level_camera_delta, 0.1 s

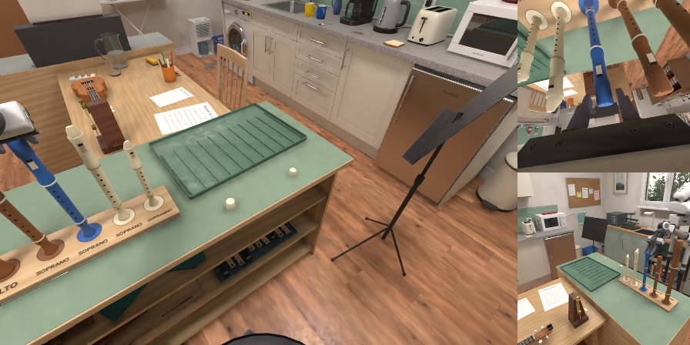R -477 301 401, -40 72 56, -81 0 -58, 43. Base. Camera 645, 0 69 73, 100 0 0

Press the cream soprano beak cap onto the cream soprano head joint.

R523484485500500500497
